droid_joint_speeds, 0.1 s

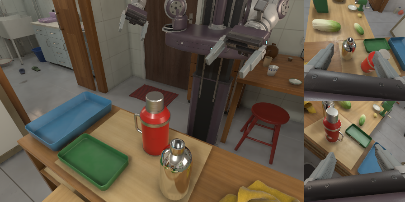R joints 57 -12 28 144 84 52 -8, 319 -264 427, 73 31 -61, 64 -64 43, 94. L joints 15 -3 31 134 139 43 17, 453 185 424, 81 -25 -54, -27 -96 4, 94. Torso joints 904. Base. Camera 941 283 627, -66 -48 -57, -57 82 -2

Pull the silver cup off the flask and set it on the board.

[0.07, -0.03, -0.01, 0.04, -0.05, 0.03, -0.01, 0.00, 0.03, -0.04, 0.00, 0.05, -0.02, 0.03, -0.01, 0.00, 0.000, 0.160, -0.068, 0.14]
